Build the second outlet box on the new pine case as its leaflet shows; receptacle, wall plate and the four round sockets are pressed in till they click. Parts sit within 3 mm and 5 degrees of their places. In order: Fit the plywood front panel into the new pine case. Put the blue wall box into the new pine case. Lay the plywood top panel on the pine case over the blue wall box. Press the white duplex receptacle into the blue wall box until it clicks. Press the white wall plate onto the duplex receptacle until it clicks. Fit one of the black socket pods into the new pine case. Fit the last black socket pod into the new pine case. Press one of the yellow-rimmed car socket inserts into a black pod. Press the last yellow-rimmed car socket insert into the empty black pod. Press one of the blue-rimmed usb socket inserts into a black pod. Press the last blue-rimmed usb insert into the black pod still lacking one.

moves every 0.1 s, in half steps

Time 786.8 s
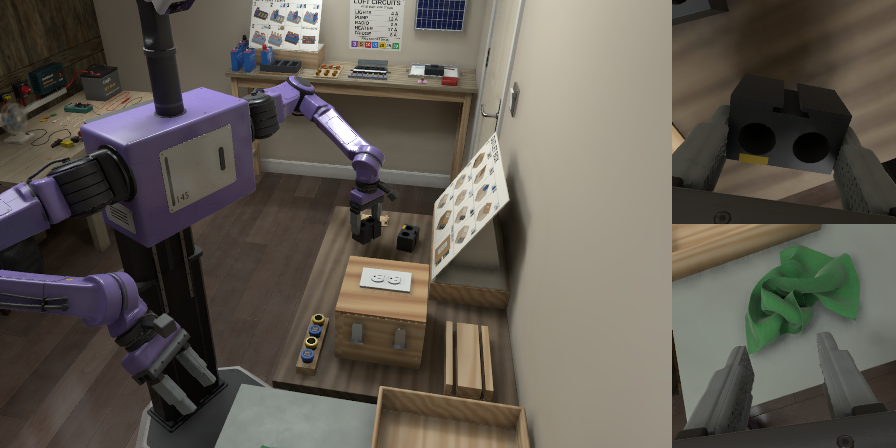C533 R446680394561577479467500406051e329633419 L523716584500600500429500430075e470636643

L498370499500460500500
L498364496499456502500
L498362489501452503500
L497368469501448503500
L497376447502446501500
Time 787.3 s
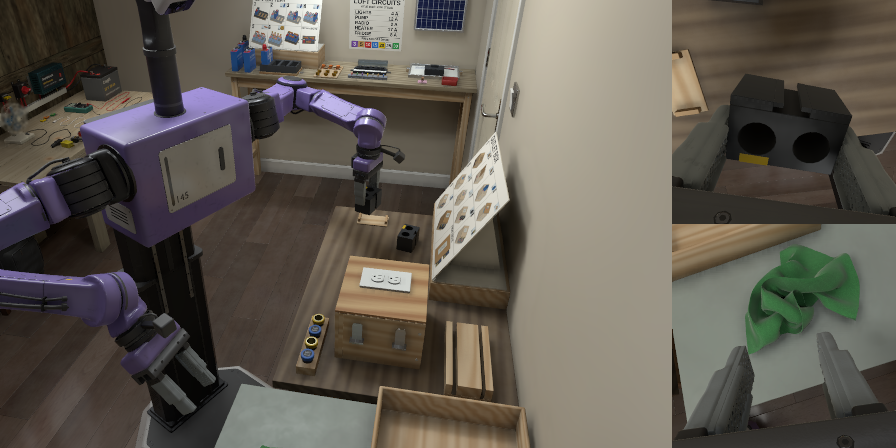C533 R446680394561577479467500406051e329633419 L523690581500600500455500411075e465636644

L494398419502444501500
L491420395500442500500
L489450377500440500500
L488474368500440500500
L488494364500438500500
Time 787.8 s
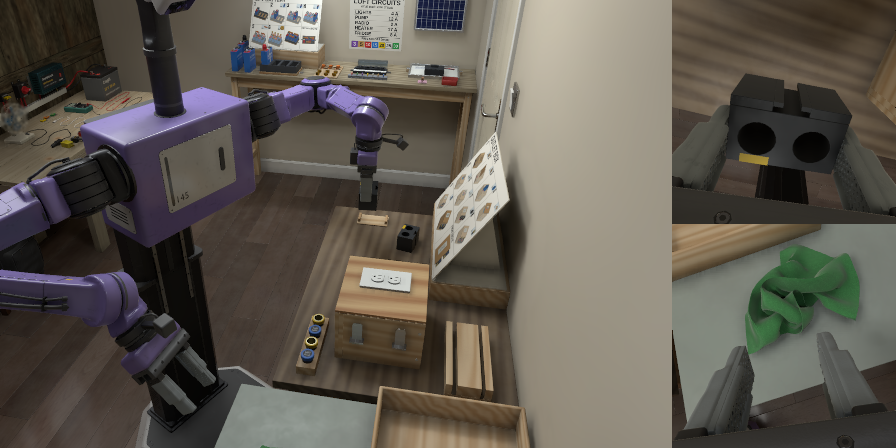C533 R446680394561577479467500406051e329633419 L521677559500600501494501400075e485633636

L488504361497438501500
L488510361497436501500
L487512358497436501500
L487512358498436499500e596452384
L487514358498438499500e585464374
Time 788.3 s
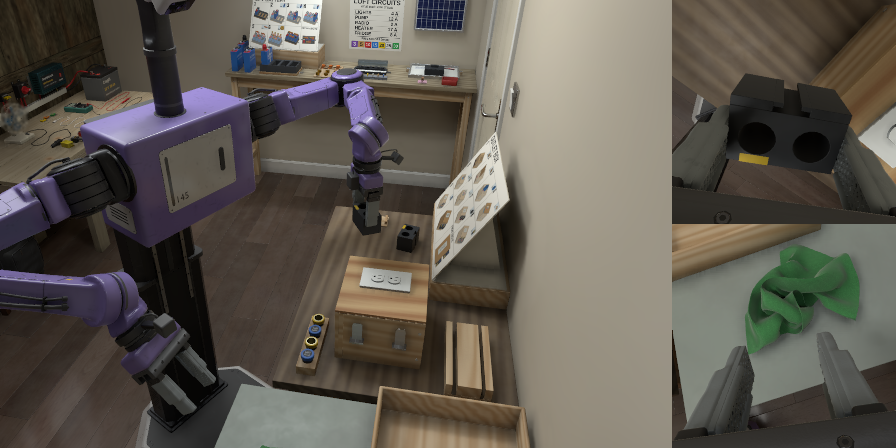C533 R446680394561577479467500406051e329633419 L519679531500600501538501407075e508622617

L486514357497438501500e573476371
L486514357497438501500e562488366
L486514357497440501500
L487514358497440501500
L487514358498442499500
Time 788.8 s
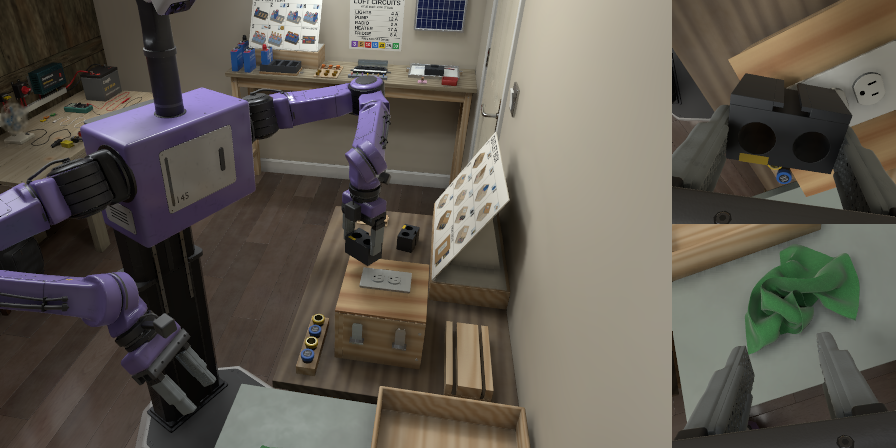C533 R446680394561577479467500406051e329634419 L516681503499600501573501431075e520619589

L487512358498444499500
L487512358498446499500
L487512358498448499500
L487514358496450499500
L488518364496454499500
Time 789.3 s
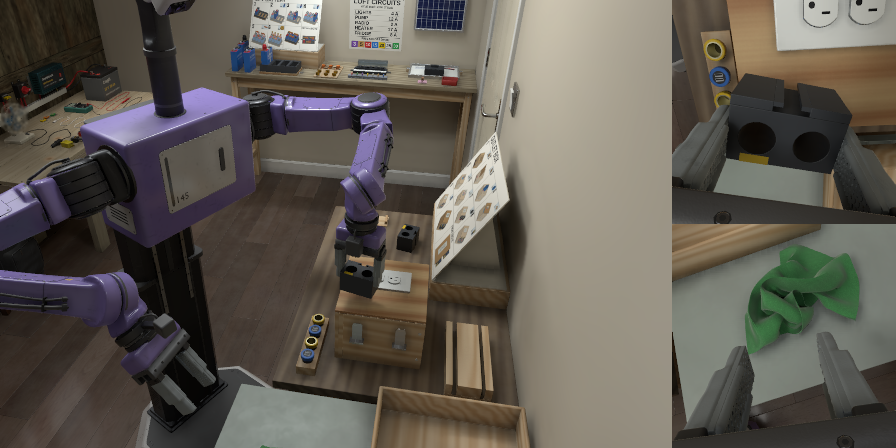C533 R446681394561577479467500406051e329634419 L513684475499600501593501463075e521621560

L489536384498460499500
L492550408498466499500
L496560442498476499500
L499556470498484499500
L501540488
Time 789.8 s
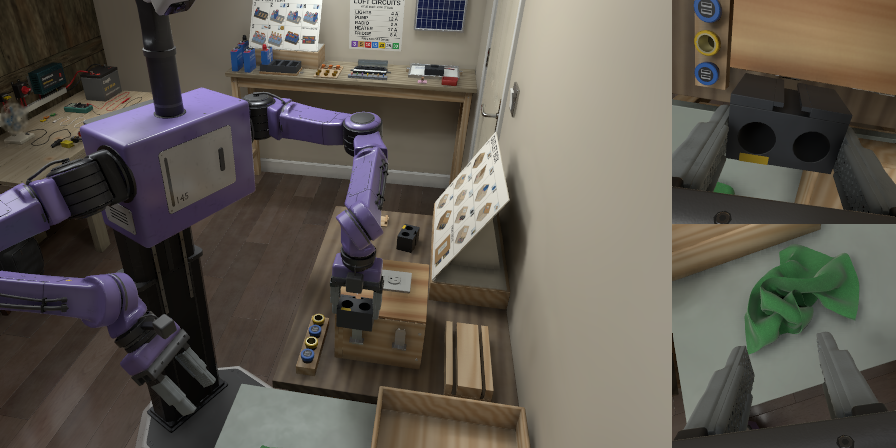C533 R446681394561577479467500406051e329634419 L512693460500600501598500482075e516627543

hold
hold
hold
hold
L501508503497500501500
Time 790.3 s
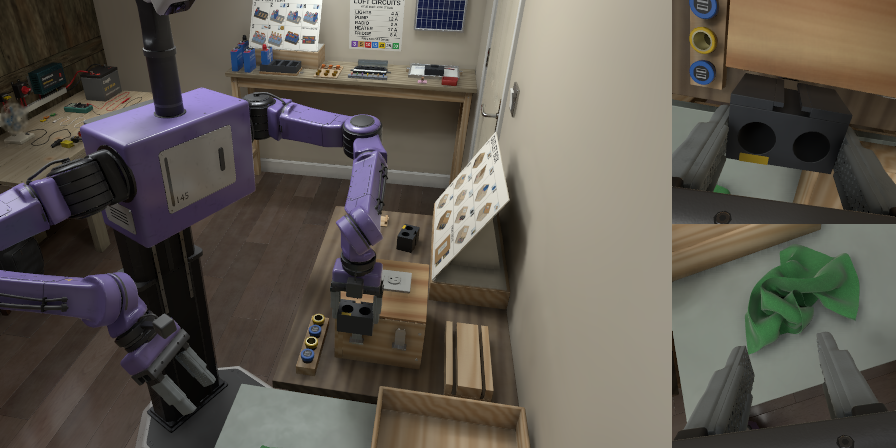C533 R446681394561577479467500406051e329634419 L512695460500600500598500482075e516629543

L498516506
L498520506
L499520504
L501516503
L502514501
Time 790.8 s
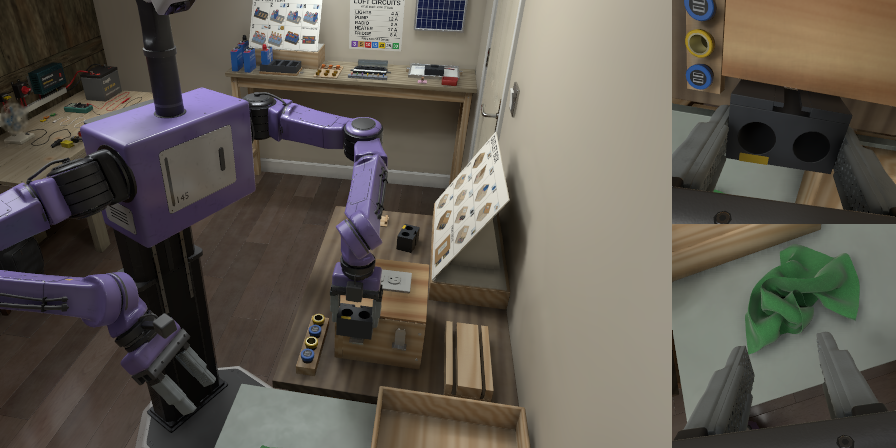C533 R446681394561577479467500406051e329634419 L511699460500600499598500482075e516631544

hold
L503506499
L504504501
L506504499
L507504500500500500500
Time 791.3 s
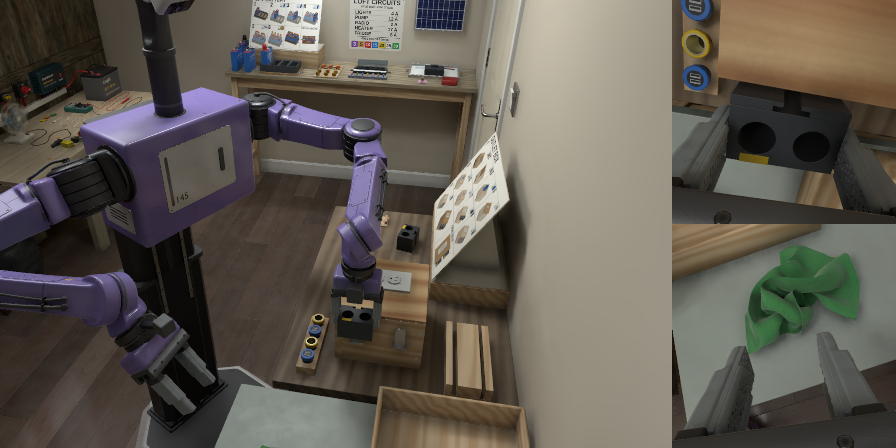C533 R446681394561577479467500406051e329634419 L512700460500600499598500482075e516631543

L506502499
hold
L503502499
L502504501
L500504500
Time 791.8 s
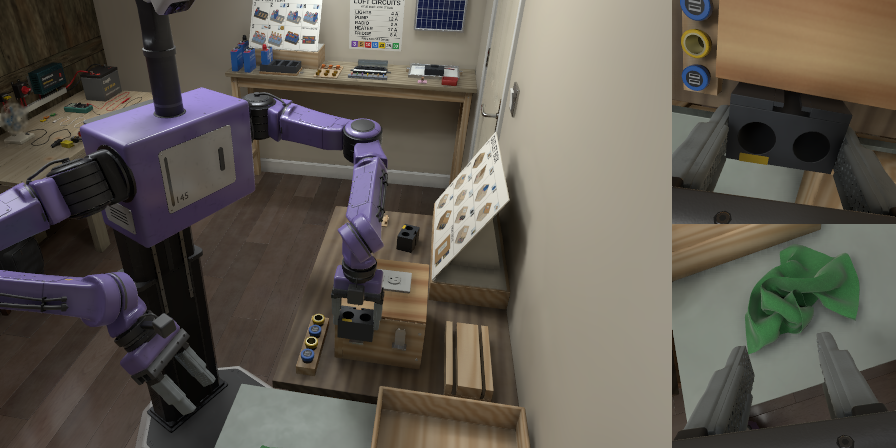C533 R446680394561577479467500406051e329634419 L512701460499600499598501483075e516632543

hold
hold
L500500500
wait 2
L500516500
L500532500
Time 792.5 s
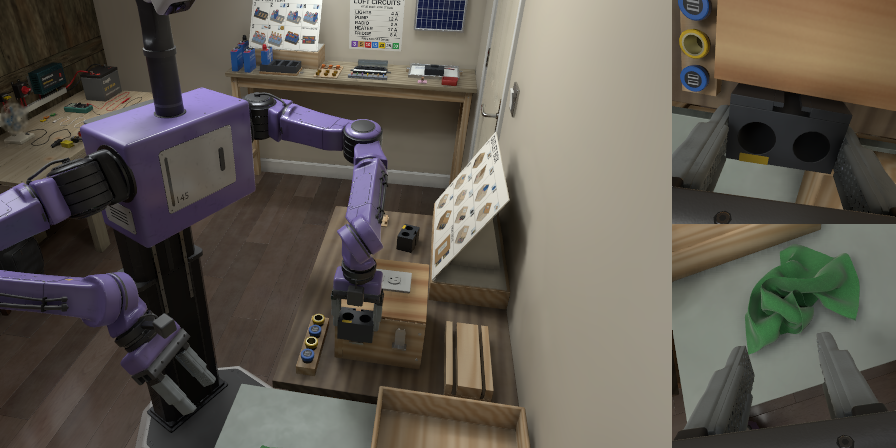C533 R446680394561577479467500406051e329634419 L512702460500600499598500483075e516632543

L499542502
L499542502
L500538500
L500530500
L500520500
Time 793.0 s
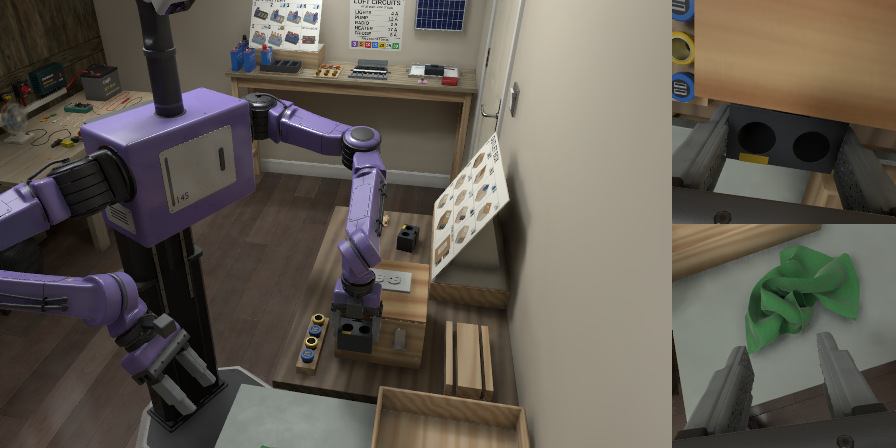C533 R446681394561577479467500406051e329634419 L512710460500600499598500483075e515636543

hold
hold
hold
L500502500500500500510
L500502500500500500508
hold
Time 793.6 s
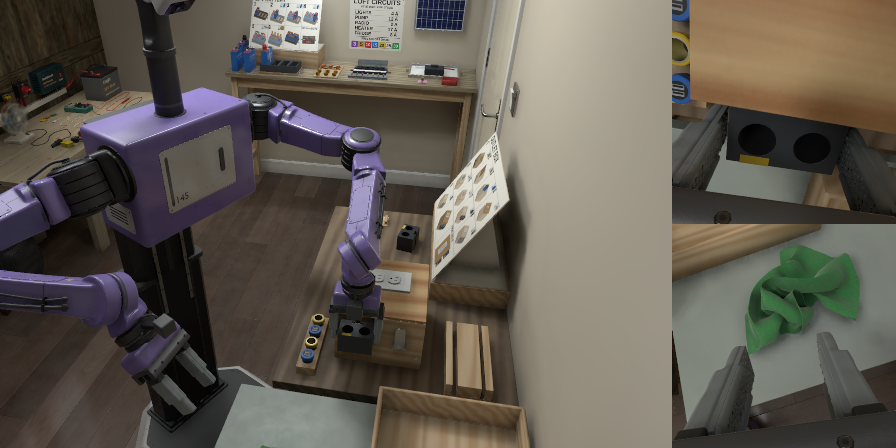C533 R446681394561577479467500406051e329634419 L512711460500600500598500482083e515637542

hold
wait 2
L501478503
L502454501
L500420500500504500500
L499396502500510500500
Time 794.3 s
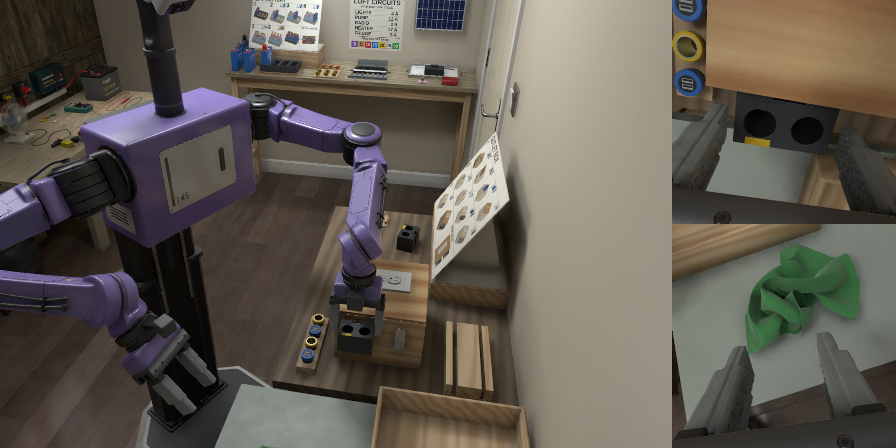C533 R446681394561577479467500406051e329634419 L512703460500600499598500481083e516634543

L503378509500518500500
L507370522500528500500
L515380549502536501500
L523398576502540501500
L533434605502544501500
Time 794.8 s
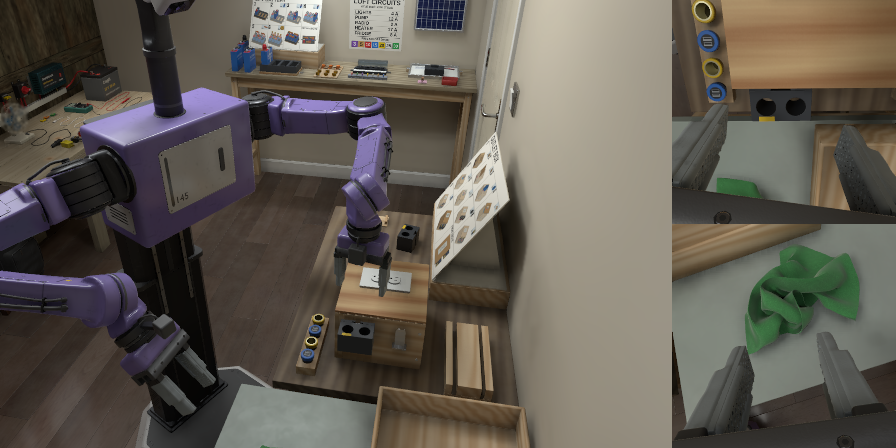C533 R446681394561577479467500406051e329634419 L515679468500600499592500461083e519620551

L539470621502546501503
L542504630500550500500
L543526633502550501500
L543538633502552501500
L541544632503554499500
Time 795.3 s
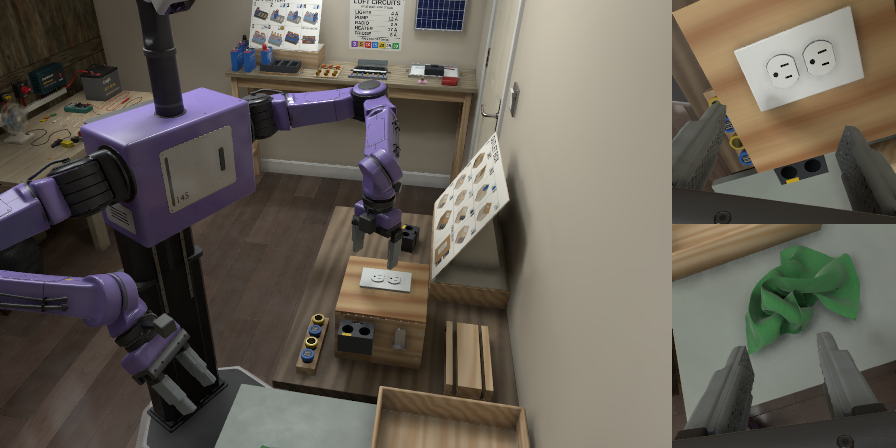C533 R446681394561577479467500406051e329634419 L524681494499600499573500432086e522618575

L541546632503556499500
L540546633503556499503
L541544632502556501500
L541544632500556500500
L542544630500556500500
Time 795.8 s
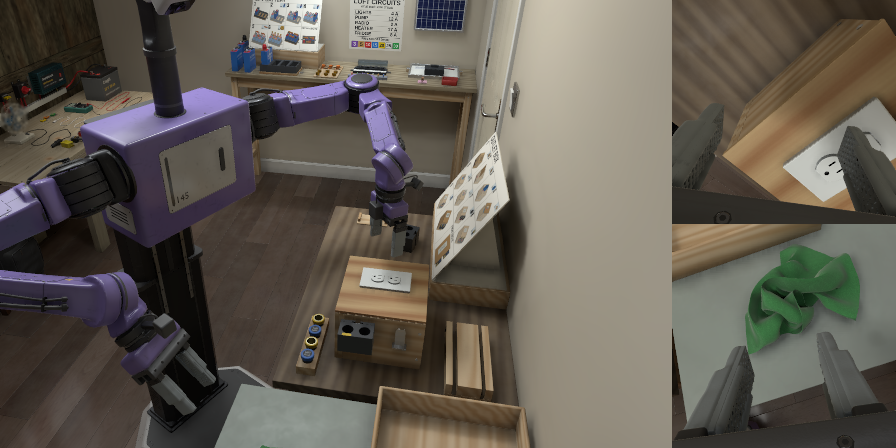C533 R446681394561577479467500406051e329634419 L533689520500600499541500409089e517621600

L541544632500556500500
L540544631502556501500
L542544630503554499504
L541544629501552498500
L542544630501550498500
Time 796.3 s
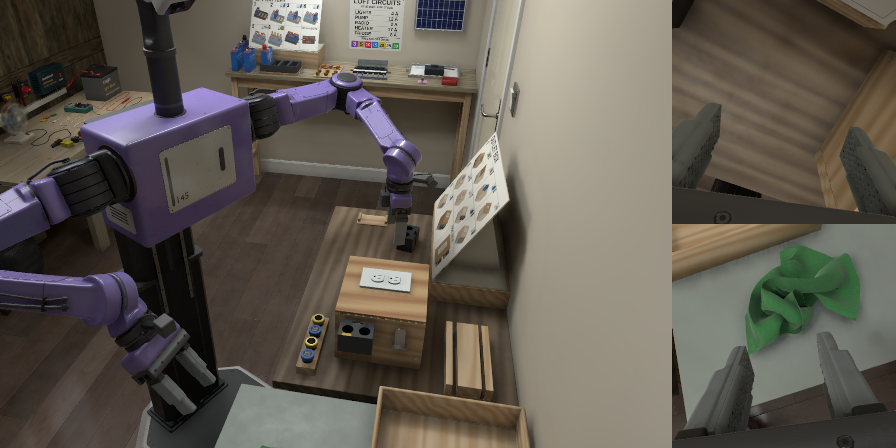C533 R446680394561577479467500406051e329634419 L541698547500600500504500400093e506626619

L541546632500550500500
L541544632500548500500
L541544632502546501500
L542544627501542498500
L537542620501538498500e463506530
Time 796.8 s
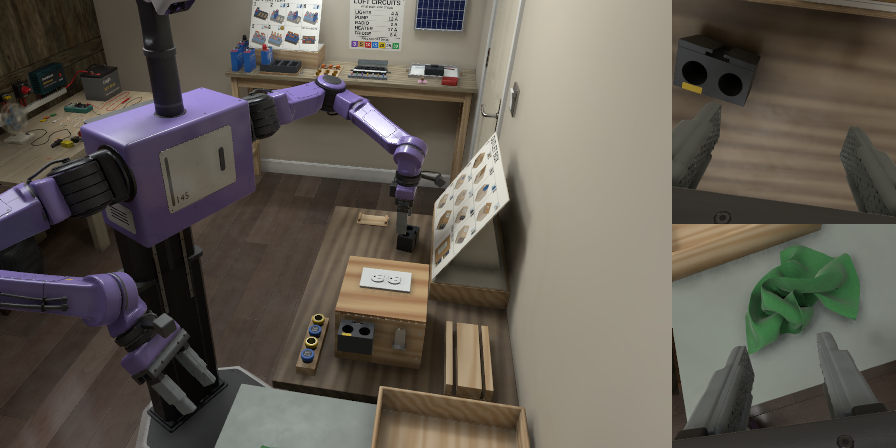C533 R446680394561577479467500406051e329634419 L550707573499600499472499404093e494631631

L534536607501530498500e468502522
L527528588501522498500
L522520568501514498500
L514514543
hold
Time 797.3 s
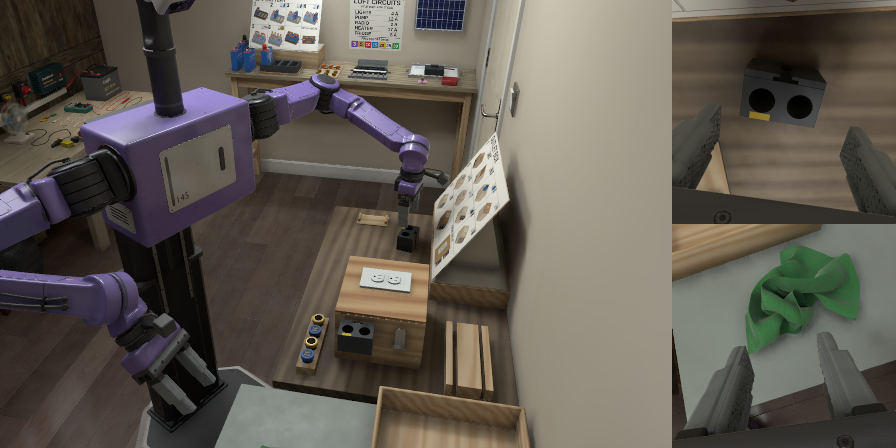C533 R446680394561577479467500406051e329633419 L555713588500600500460500408093e489632634

hold
hold
hold
L498520499
L498538499
L499552497
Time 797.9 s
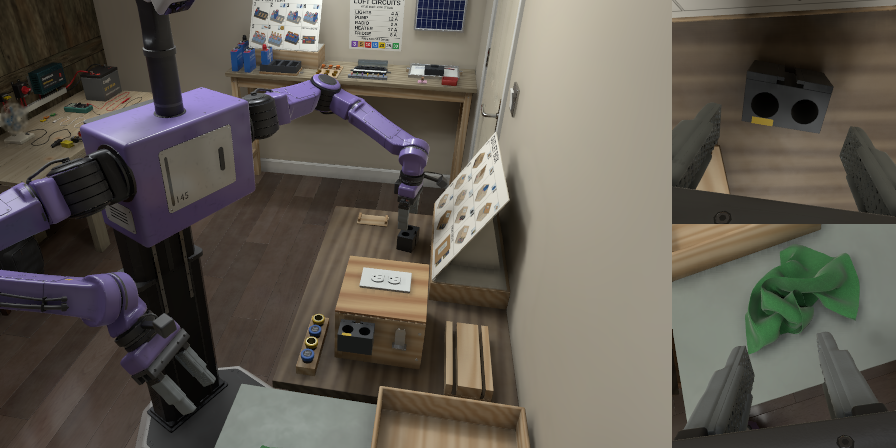C533 R446680394561577479467500406051e329633419 L555716588500600500460500408093e490632634

L501554498
L500550500500500500500
L500546500
L500542500
L500538500
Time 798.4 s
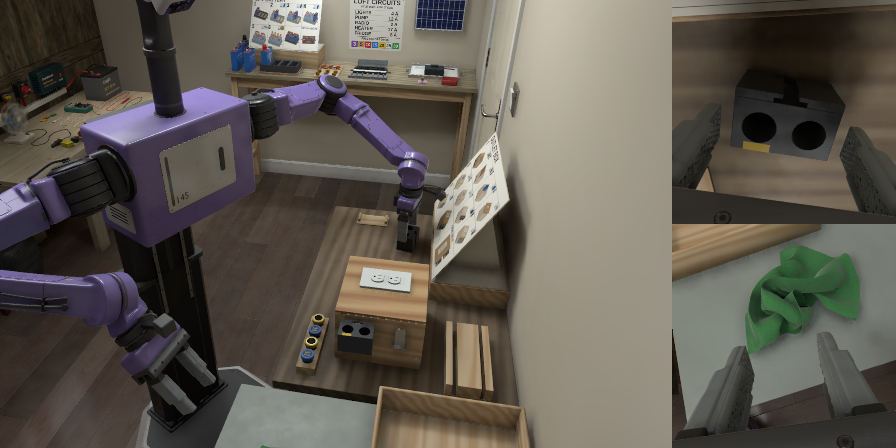C533 R446680394561577479467500406051e329633419 L555726588500600500460500408093e494632631

L500526500
hold
L500506500
hold
L500500500
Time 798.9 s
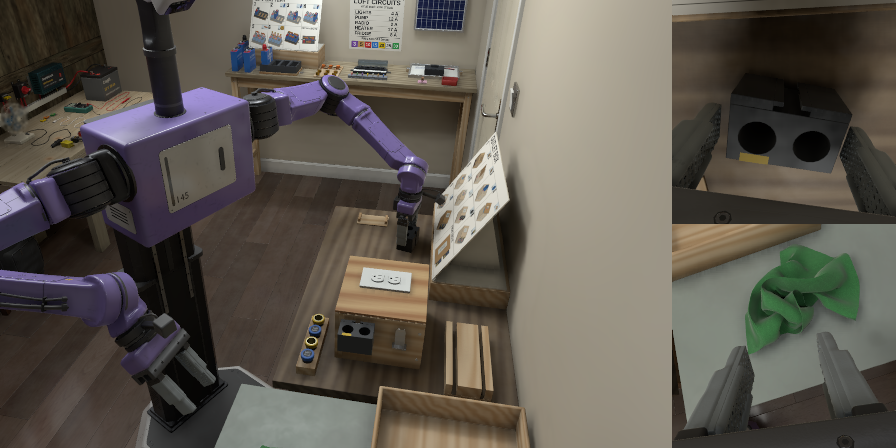C533 R446680394561577479467500406051e329633419 L555729588500600500460500408093e495632630

L500500500500500500460
L500498500500500500460
L500498500500500500460
L500498500500500500490
L500500500500500500490
L500500500500500500490
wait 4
L500476500500498500500
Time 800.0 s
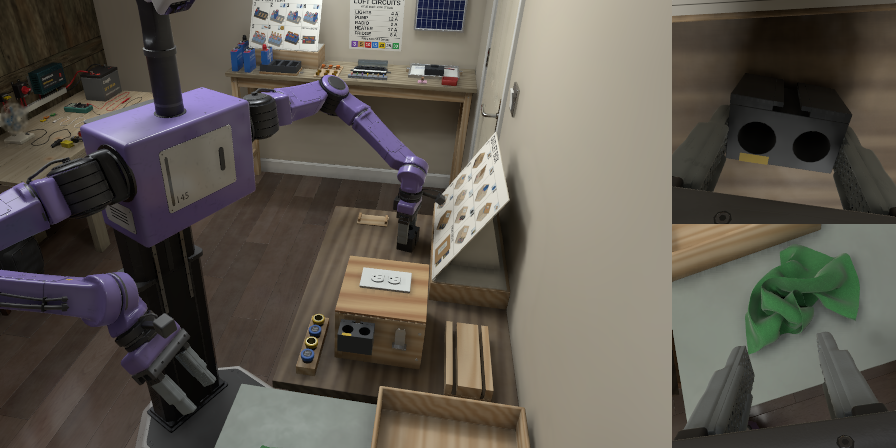C533 R446680394561577479467500406051e329633419 L555729588500600500460500408075e495632630

L500450500500496500500
L500418500500488500500
L497394501500480500500
L498372499500474500500
L499362497502468501500
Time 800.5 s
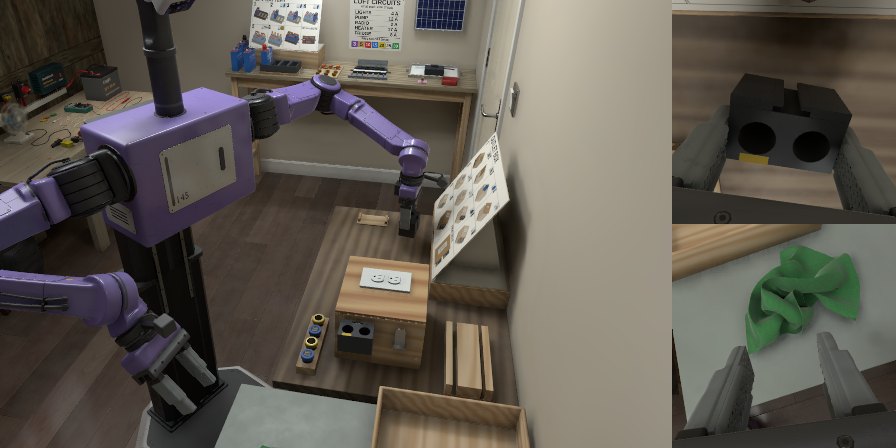C533 R446680394561577479467500406051e329633419 L555713588501600500468500405075e489632634

L498356492501464503500
L497356479501462503500
L495364458501458503500
L490378433502458501500
L486404403500456500500
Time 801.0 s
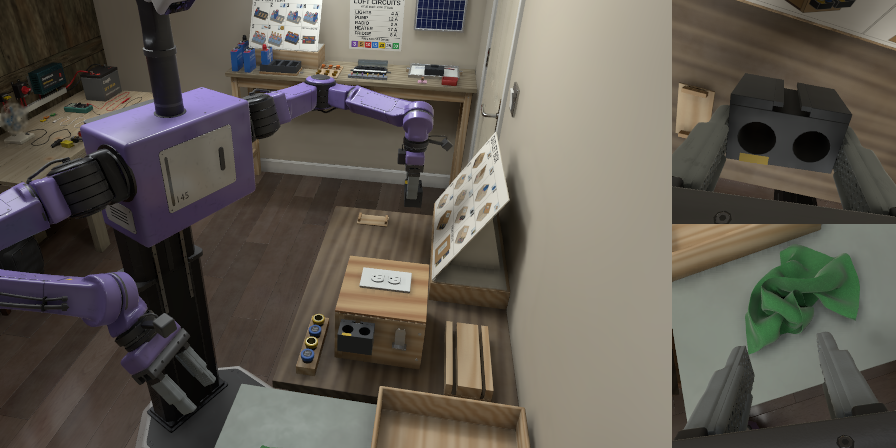C533 R446680395561577479467500406051e329633419 L555685583500600500495500400075e489632635

L481432381500454500500
L482462367500452500500
L480486358500452500500
L479500356500452500500
L478508355499452502500
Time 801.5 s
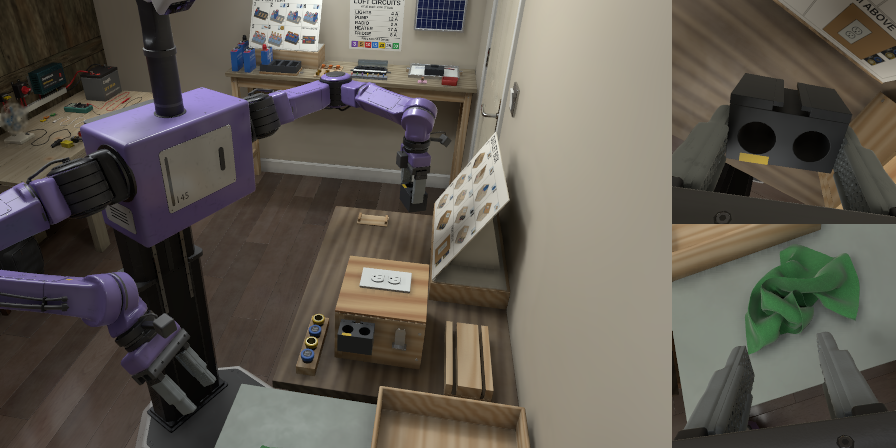C533 R446680394561577479467500406051e329633419 L551677557500600501528501404075e501626624

L478512355497450501500
L479512353498450499500e567484408
L479512353498450499500
L479514353498452499500
L479514353497452501500
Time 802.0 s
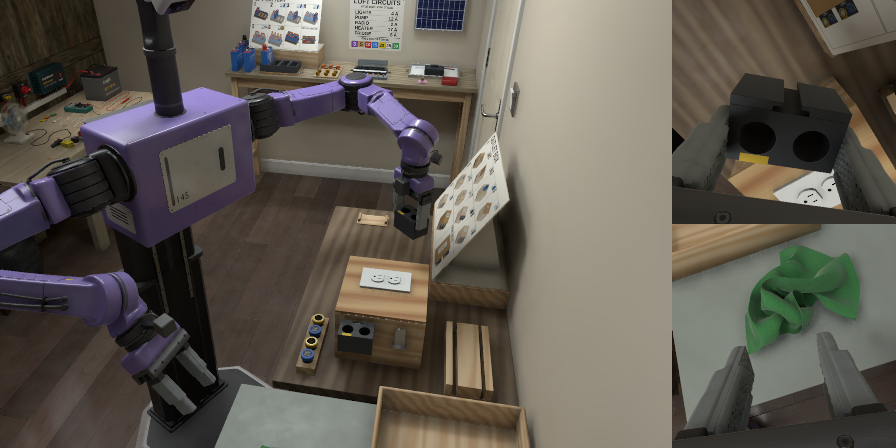C533 R446680394561577479467500406051e329633419 L546679528500600501559501419075e515622605

L479514353497452501500
L479512353498452499500
L479512353498452499500
L479512353498454499500
L479512353498456499500
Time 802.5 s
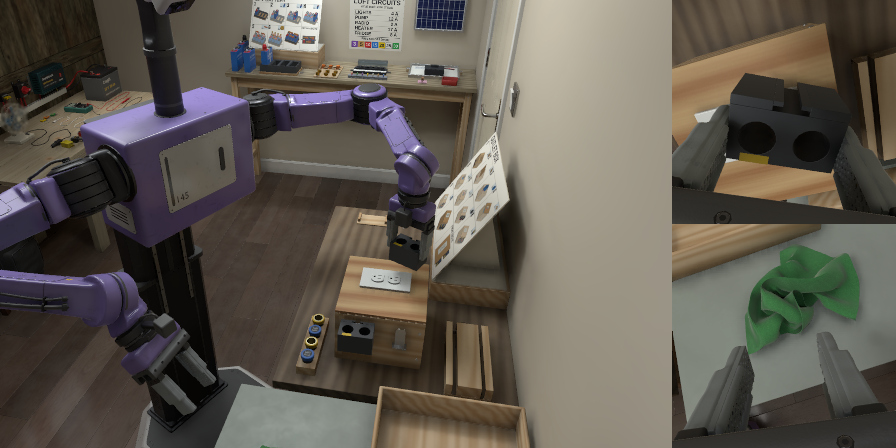C533 R446680394561577479467500406051e329633419 L542682498499600501582501443075e522622579

L479512353498458499500
L479512353498460499500
L478514355498460499500
L480516358498464499500
L480532376498468499500
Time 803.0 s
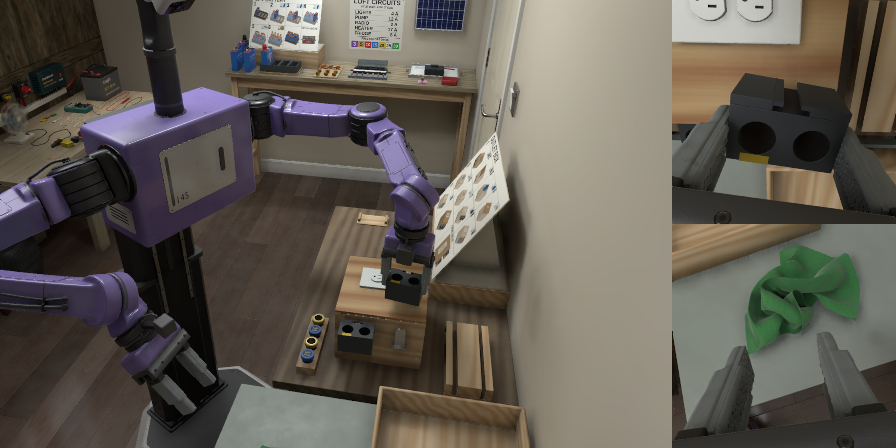C533 R446681394561577479467500406051e329633419 L537684469499600501595501469075e519625550

L486548399497472498500
L492560434497480498500
L496558466498488499500
L501542488498494499500
L501524498
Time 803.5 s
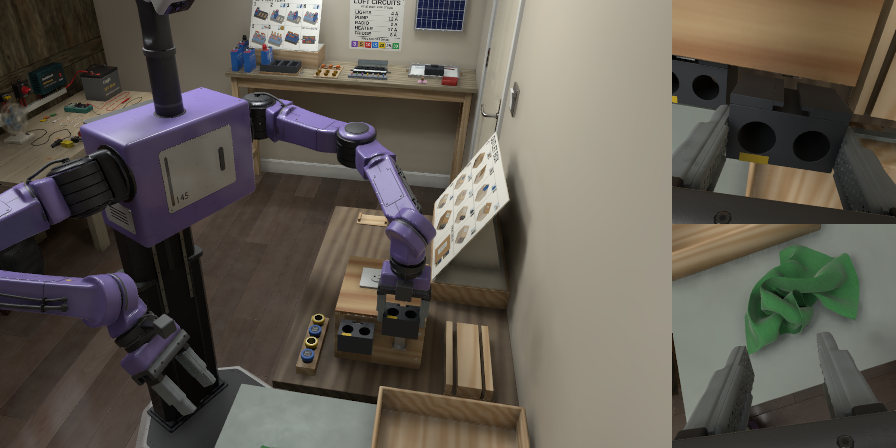C533 R446681394561577479467500406051e329633419 L535694455500600500598501482075e512631535

hold
hold
hold
L502506504
L503514507
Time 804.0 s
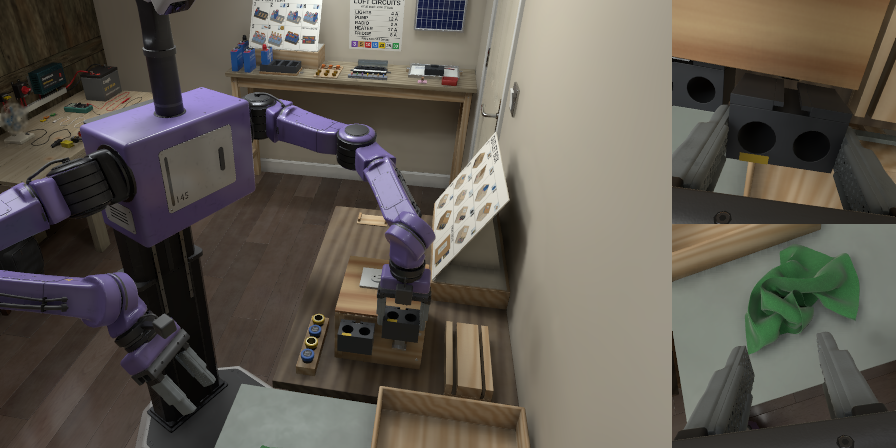C533 R446681394561577479467500406051e329633419 L535696455500600500598500482075e512632536

L500518507
L499520504
L499516502
L500512500
L502508501
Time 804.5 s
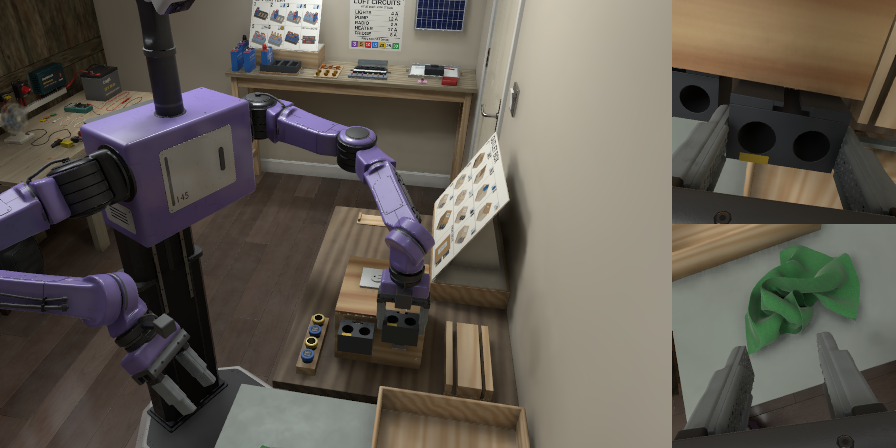C533 R446681394561577479467500406051e329633419 L535699456500600500598500482075e512633536

L503504499
L504502501
L504502501
L506500499
L507502500
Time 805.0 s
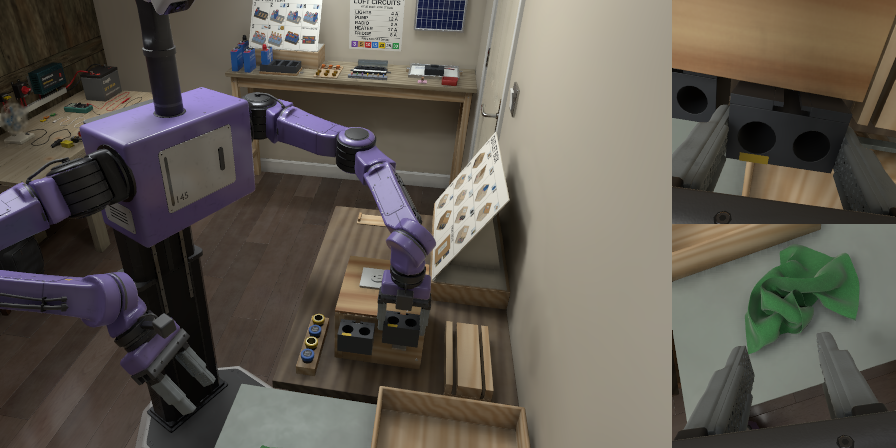C533 R445680394561577479467500406051e329633419 L536700456499600500598501482075e512634536

hold
L506504499
L503504499
L502506501
hold
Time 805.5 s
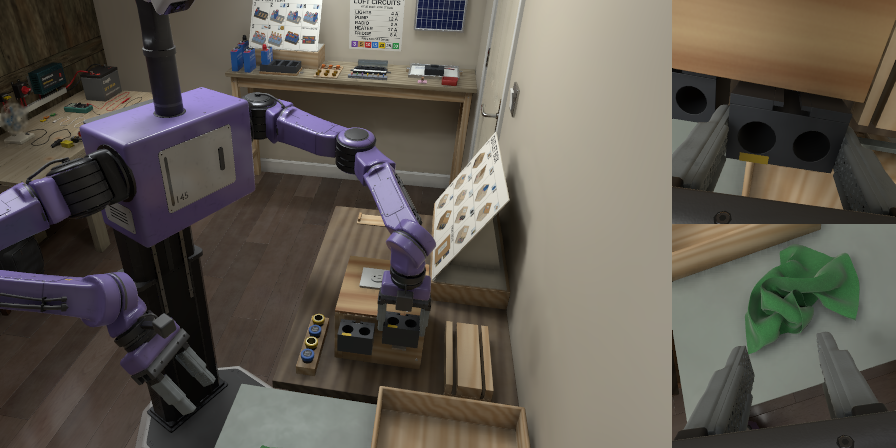C533 R446680394561577479467500406051e329633419 L536700456499600500598501482075e512634535

hold
hold
L502516501
L502532501
L502544501
L502544501
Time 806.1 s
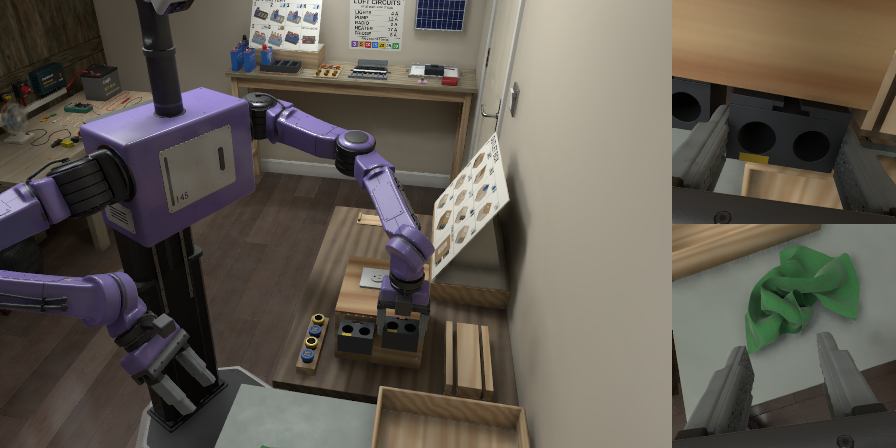C533 R446680394561577479467500406051e329633419 L536704456500600500598500482075e512636535

L502538501
L502532501
hold
L502510501
hold
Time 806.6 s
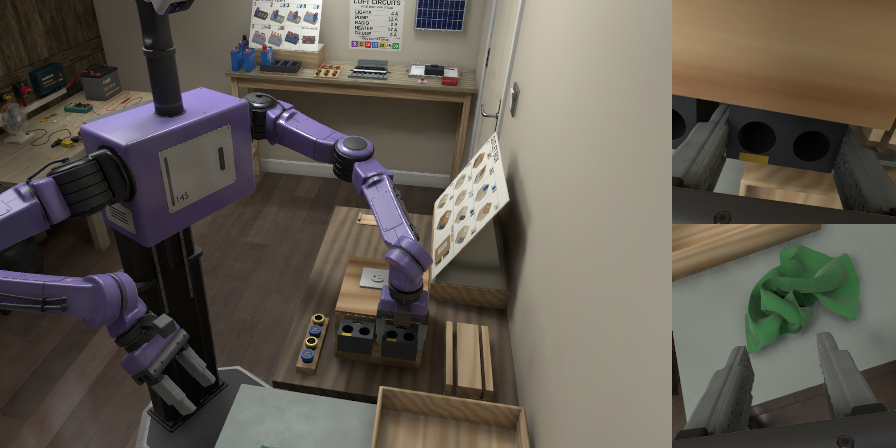C533 R446681394561577479467500406051e329633419 L536710456500600500598500482075e511639535

hold
hold
L502500501500500500510
L502500501500500500508
hold
hold
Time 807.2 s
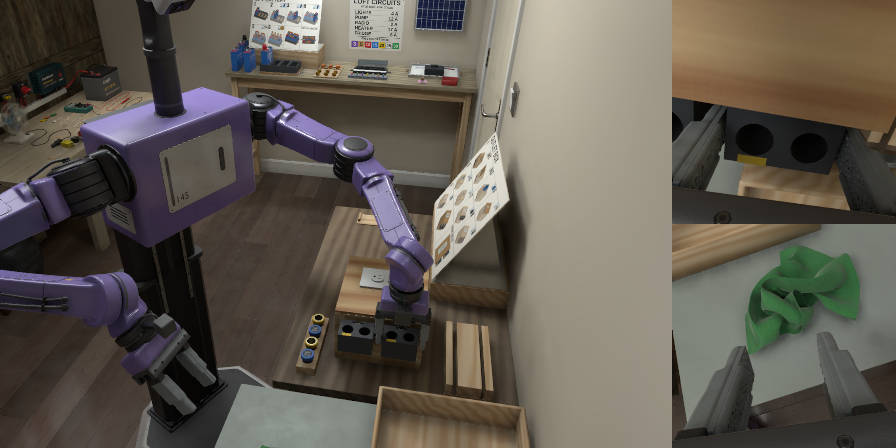C533 R446681394561577479467500406051e329633419 L536710456500600500598500482083e511639535

L498500499
hold
hold
hold
R511506522500492500500 L500478500
R522514546500482500500 L500452500
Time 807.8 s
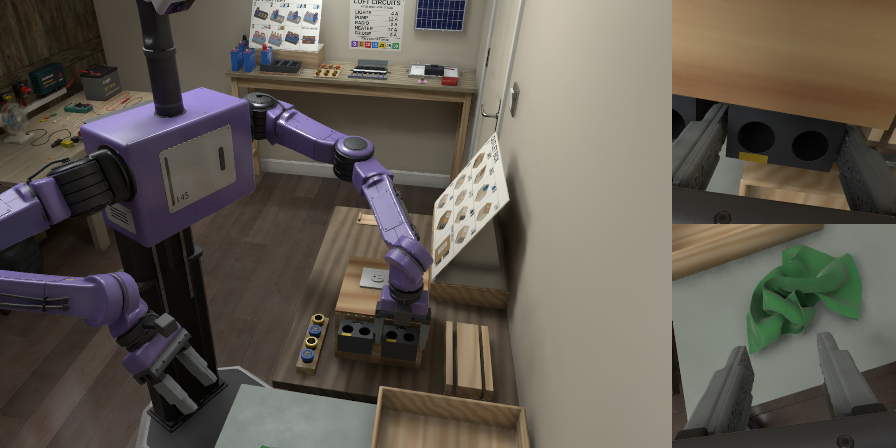C533 R446681396561577480469500405051e330633419 L536709456500600500598500482083e511639535

R539524577500468500500 L502420501502508497500
R551532602500456500500 L502398501503518492500
R560538618500446500500 L503384502505536486500
R562540626502438501497 L506378502505550482500
R561540628501432503500 L506382502507560478500
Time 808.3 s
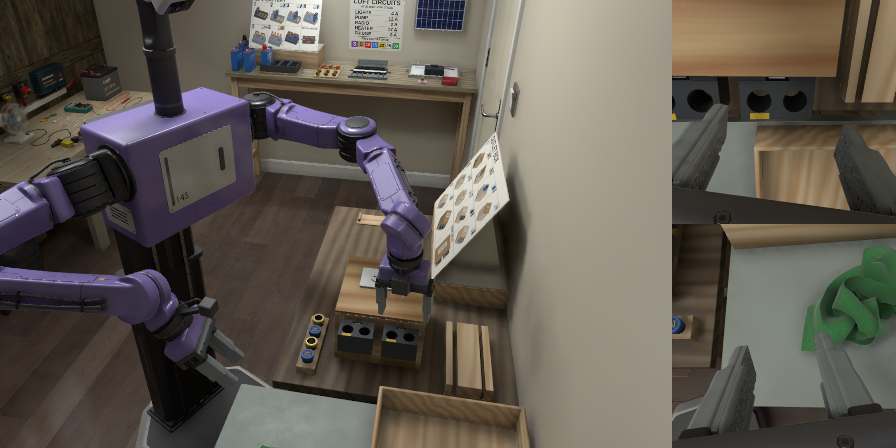C533 R458688417564577501502500400048e339629412 L537688456508600501593493463083e513627537

R558538629502430501500 L506388502510564475500
R556538625500428500500 L507394507508566474500
R554536624500428500500 L508400513508566474500
R552536620500428500500e627488473 L509410526508568474500
R552534620500428500500 L509420540508568474500
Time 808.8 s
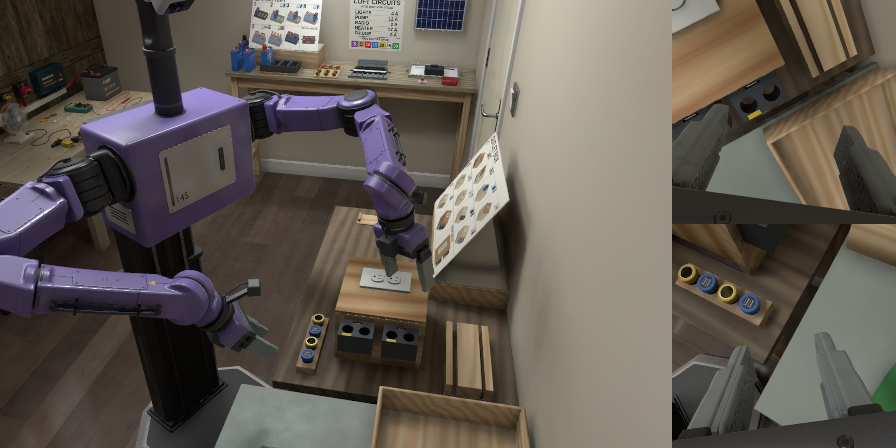C533 R469696441554578531550500413048e361623404 L538667458526596498563481425083e514613542

R552536620500428500500 L511440556508566474500
R553534621500428500497 L510458567508566474500e524474596
R552536622500428500500 L511484577510566475500
R553538625500430500500 L509502579508566474500
R555538626501432498500 L508518580508566474500
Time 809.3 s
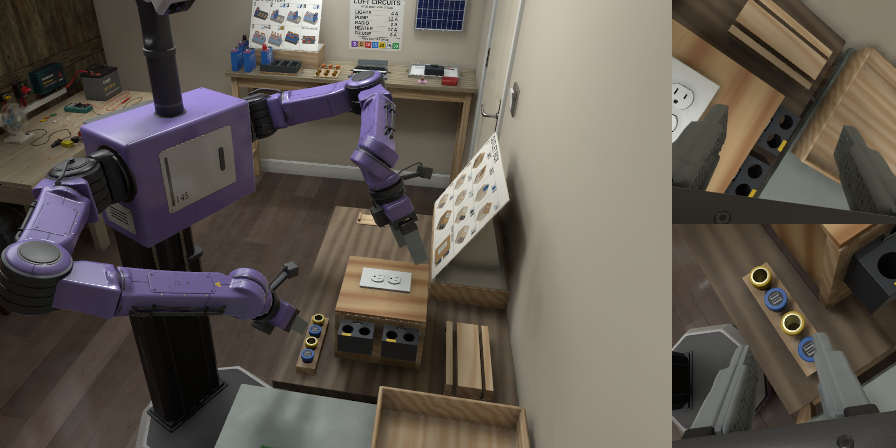C533 R479704465532579552585500447045e389626403 L540661472541590487518478404083e519608561

R553538625501436498500 L508526578508566474500
R550534616501444498500 L506532577510566475500
R546532604500454500500 L505536578508566477500
R538526583500468500500 L504540580507566476500
R531520565500480500500 L503542582507566476500
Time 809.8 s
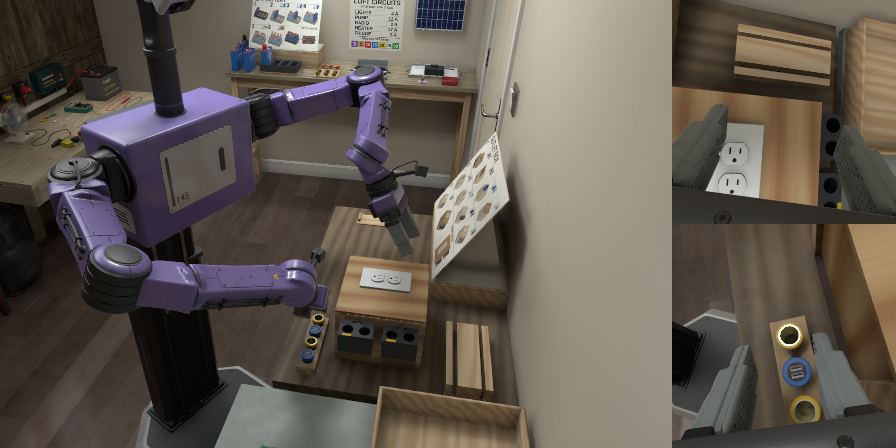C533 R489710486512579560598501479045e414634413 L542668488546584470468484406083e520612585

R519512540 L503544584508566474500
R508504520499496497500 L501544588508566474500
L501544588507562476500
L499542584506554480500
R500500500500500500500 L501538573503540485500
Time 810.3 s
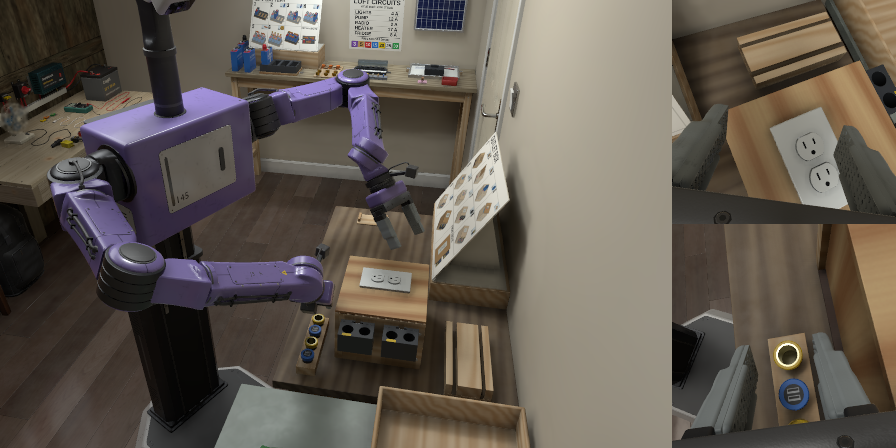C533 R491711490511579561598500482045e419635416 L543677506544578454430497428083e511621611

L501532559502526489500
L501522537
hold
L500504507
hold
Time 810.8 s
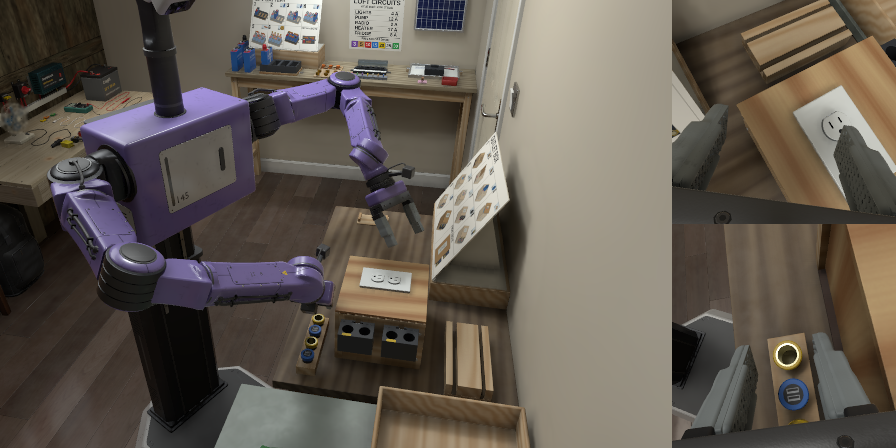C533 R491712490511579561598500482045e419635416 L543680512542576451424500435083e505626620

hold
hold
R501524506
R502546511
R502562516
R502564518
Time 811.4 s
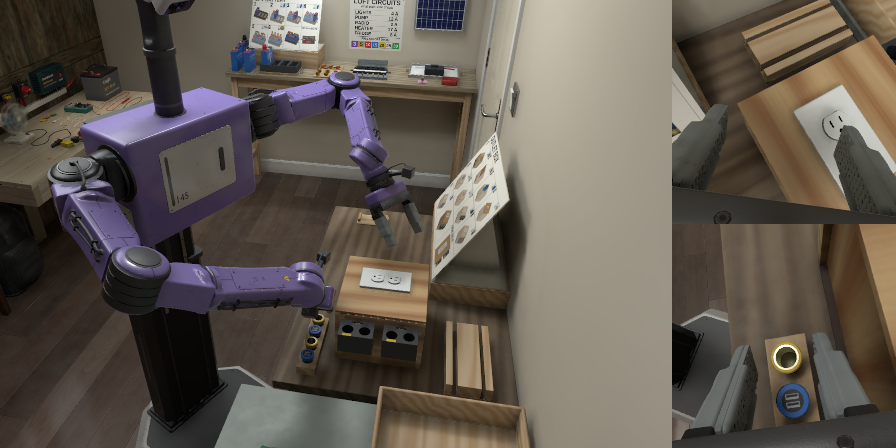C533 R491717492511579561598500482045e420639418 L543680512542576451425500434083e505626621

R502556518
R503546517
R500530510
R501516506
hold
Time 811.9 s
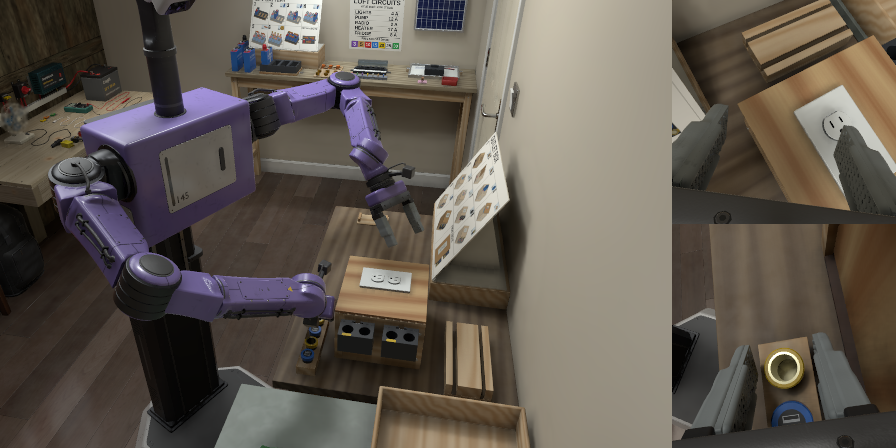C533 R491726494511579561598500482045e422644421 L543680512542576451425500434083e505626621

hold
hold
R500500500500500500460
R500500500500500500460
R500500500500500500464
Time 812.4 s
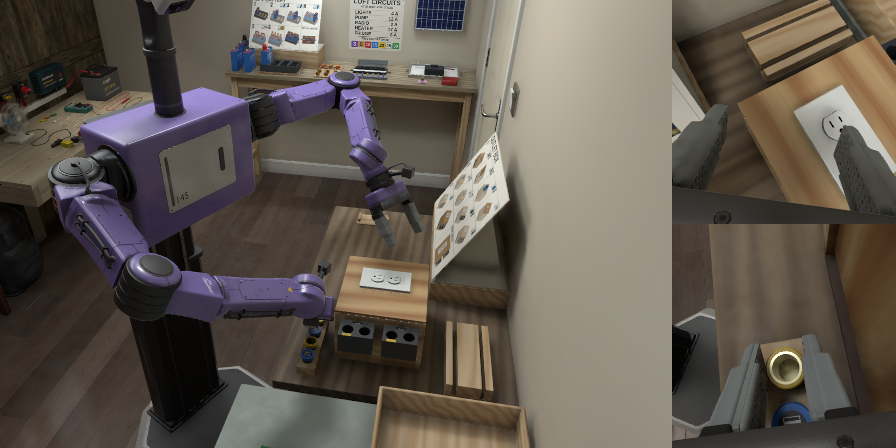C533 R491726495511579561598500482030e422644421 L543680512542576451425500434083e505626621

R501500498
hold
hold
hold
R501476498
R501452498
